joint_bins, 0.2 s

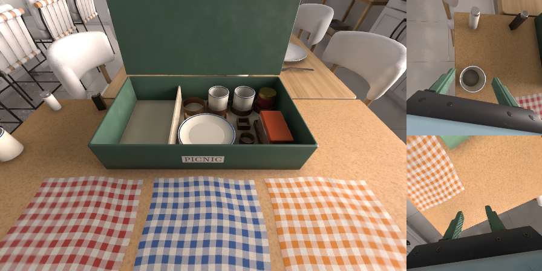R joints 141 73 -78 102 -80 113 -43, 466 -441 186, 1 0 -100, 96 -27 1, 50. L joints 140 89 -95 97 -84 69 -7, 528 546 98, 47 -13 -87, -25 -97 1, 84. Torso joints 244. Base. Head 0 48. Camera 241 0 391, 67 0 -74, 0 -100 0

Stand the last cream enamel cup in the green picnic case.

128 128 128 128 128 128 128 115 127 129 127 129 128 126 128 194 128 128 128 128 128 128
